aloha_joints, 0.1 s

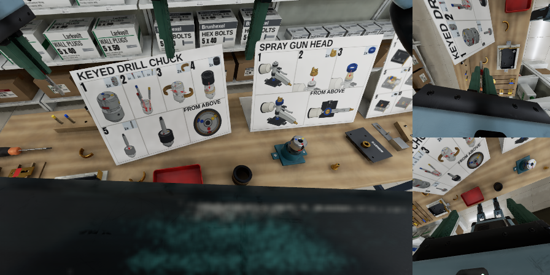R joints 118 7 -66 91 107 -115 90, 366 7 393, 0 0 -100, 0 -100 0, 110. L joints -5 133 23 109 -52 75 -67, 403 351 322, 5 0 -100, -99 13 -5, 7. Torso joints 498. Base. Camera 111 3 530, 56 2 -83, 4 -100 0
[-0.089, 2.328, 0.404, 1.904, -0.905, 1.310, -1.163, 0.06, 2.059, 0.129, -1.145, 1.580, 1.876, -2.012, 1.578, 1.00, 0.498, 0.000, 0.000, 0.000]

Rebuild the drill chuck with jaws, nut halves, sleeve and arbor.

[-0.088, 2.330, 0.405, 1.906, -0.905, 1.308, -1.161, 0.00, 2.058, 0.132, -1.144, 1.584, 1.877, -2.012, 1.579, 1.00, 0.498, -0.001, -0.001, -0.003]
